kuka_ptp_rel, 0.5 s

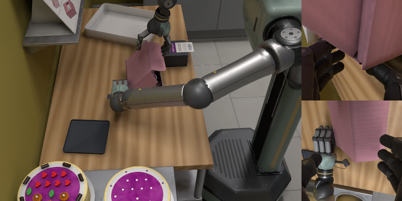R joints 127 12 -112 107 -66 16 1, 522 -12 1073, 24 1 -97, -97 -4 -24, 85, tips 0 -56 145, 23 49 147, 0 47 147, -23 49 146. L joints 79 26 -113 60 -14 44 61, 666 18 869, 2 -84 -53, -2 53 -85, 21, tips 0 20 145, 23 -18 146, 0 -18 146, -23 -18 147. Torso joints 735. Base. Camera 569 1154 1992, -2 -69 -73, -100 5 -2

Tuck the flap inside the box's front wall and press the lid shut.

R: PTP_REL {A1 -1.78, A2 -2.35, A3 -1.90, A4 -9.51, A5 -0.64, A6 6.40, A7 -7.09}
R: GRIP(73.4)
R: SET_thumb({thumb_x 0.0, thumb_y 2.6, thumb_z 0.1})
R: SET_index({index_x 0.0, index_y -5.2, index_z -0.1})
R: SET_middle({middle_x 0.0, middle_y 0.2, middle_z -0.1})
R: SET_ring({ring_x 0.0, ring_y -5.2, ring_z -0.1})
L: PTP_REL {A1 0.07, A2 0.14, A3 0.01, A4 0.31, A5 -0.01, A6 -0.18, A7 0.00}
L: GRIP(21.1)
